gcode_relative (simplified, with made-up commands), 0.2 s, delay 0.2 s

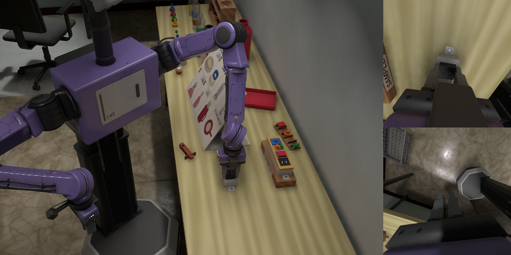R 358 -320 142, 0 -1 -100, -100 0 0, 13. L 449 229 49, 1 0 -100, -59 -81 0, 38. Base. Camera 1088 -559 1185, -55 50 -67, 68 74 0

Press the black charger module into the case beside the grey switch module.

T2 G91 G1 X-0.4 Y0.0 Z0.9 A0.0 B0.0 C0.0 S52.6
